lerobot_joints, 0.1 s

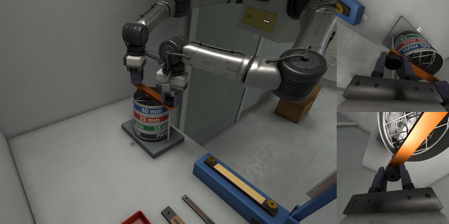R joints 83 -5 -104 44 95 -76 -106, 634 51 230, -1 0 -100, 42 91 0, 33. L joints 61 41 -69 93 69 -92 98, 550 237 229, 0 0 -100, 77 -64 0, 33. Torso joints 479. Base. Camera 756 808 593, -27 -78 -56, -95 29 6
{"right_j1.pos": 82.7, "right_j2.pos": -5.4, "right_j3.pos": -104.2, "right_j4.pos": 43.8, "right_j5.pos": 94.9, "right_j6.pos": -75.6, "right_j7.pos": -105.7, "right_grip.pos": 35, "left_j1.pos": 61.1, "left_j2.pos": 41.1, "left_j3.pos": -69.0, "left_j4.pos": 93.2, "left_j5.pos": 68.7, "left_j6.pos": -92.0, "left_j7.pos": 98.1, "left_grip.pos": 35, "t1.pos": 479.4, "forward.pos": 0.0, "left.pos": 0.0, "turn_left.pos": 0.0}

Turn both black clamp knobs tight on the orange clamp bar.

{"right_j1.pos": 82.8, "right_j2.pos": -5.4, "right_j3.pos": -105.0, "right_j4.pos": 43.7, "right_j5.pos": 95.7, "right_j6.pos": -75.0, "right_j7.pos": -76.4, "right_grip.pos": 2, "left_j1.pos": 62.7, "left_j2.pos": 41.5, "left_j3.pos": -71.7, "left_j4.pos": 93.1, "left_j5.pos": 69.9, "left_j6.pos": -90.4, "left_j7.pos": 69.6, "left_grip.pos": 0, "t1.pos": 481.0, "forward.pos": 0.0, "left.pos": 0.0, "turn_left.pos": 0.0}
